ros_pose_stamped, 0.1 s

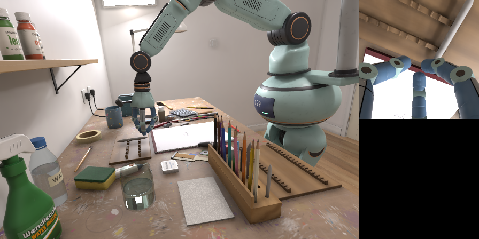R 606 42 65, 7 4 -100, -9 -99 -5, 14, tips 0 -21 147, 10 6 147, -11 6 146. Base. Camera 592 783 328, -16 -94 -30, -98 19 -7
pose: {position: {x: 0.6060, y: 0.0418, z: 0.0646}, orientation: {x: -0.998, y: 0.048, z: -0.034, w: 0.023}}
gripper: {position: 0.0138}
thumb: {thumb_x: 0.0000, thumb_y: -0.0209, thumb_z: 0.1469}
index: {index_x: 0.0100, index_y: 0.0059, index_z: 0.1469}
middle: {middle_x: -0.0106, middle_y: 0.0061, middle_z: 0.1461}
base: {forward: 0.0000, left: 0.0000, turn_left: 0.000}

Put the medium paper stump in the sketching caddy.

pose: {position: {x: 0.6411, y: 0.0187, z: 0.0634}, orientation: {x: -1.000, y: 0.010, z: -0.011, w: -0.021}}
gripper: {position: 0.0137}
thumb: {thumb_x: 0.0000, thumb_y: -0.0212, thumb_z: 0.1470}
index: {index_x: 0.0104, index_y: 0.0058, index_z: 0.1470}
middle: {middle_x: -0.0113, middle_y: 0.0056, middle_z: 0.1461}
